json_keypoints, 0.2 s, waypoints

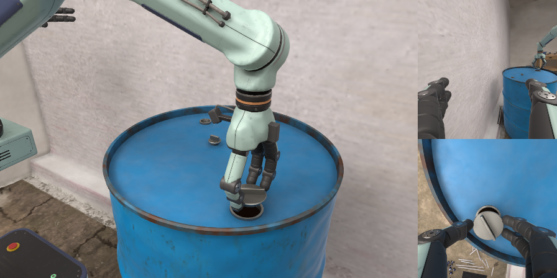R 249 -874 909, 0 -1 -100, 100 -4 0, 58, tips 0 -41 176, 15 40 178, -15 41 178. L 559 95 1110, 39 -92 -7, -92 -39 -2, 152, tips 0 92 177, 15 -91 178, -15 -91 178. Camera -238 -1104 1306, 74 49 -47, 55 -84 -1
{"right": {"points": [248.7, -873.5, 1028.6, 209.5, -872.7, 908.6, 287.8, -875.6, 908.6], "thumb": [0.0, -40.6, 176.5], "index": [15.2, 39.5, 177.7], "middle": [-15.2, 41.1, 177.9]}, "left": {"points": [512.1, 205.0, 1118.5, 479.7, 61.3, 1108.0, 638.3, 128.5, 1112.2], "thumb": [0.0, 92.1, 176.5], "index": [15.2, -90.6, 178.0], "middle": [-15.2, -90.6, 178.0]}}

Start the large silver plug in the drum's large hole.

{"right": {"points": [248.7, -870.4, 1019.0, 216.9, -869.1, 899.0, 280.6, -871.5, 899.0], "thumb": [0.0, -26.8, 173.6], "index": [15.2, 28.8, 175.9], "middle": [-15.2, 29.5, 176.0]}, "left": {"points": [512.1, 205.3, 1118.6, 479.7, 61.5, 1108.1, 638.3, 128.7, 1112.3]}}
